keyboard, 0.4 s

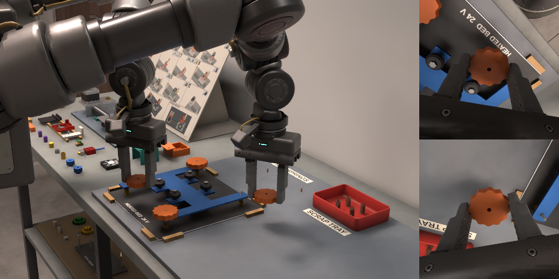R 102 517 1075, 0 100 0, -90 0 43, 46. L -143 516 1144, 1 100 0, -89 1 46, 46. Camera 1456, 0 36 93, 100 1 0

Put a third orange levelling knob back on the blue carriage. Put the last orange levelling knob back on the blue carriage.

R> a28 r4 w46 q45 x10 L> a21 r2 w38 q32 x10
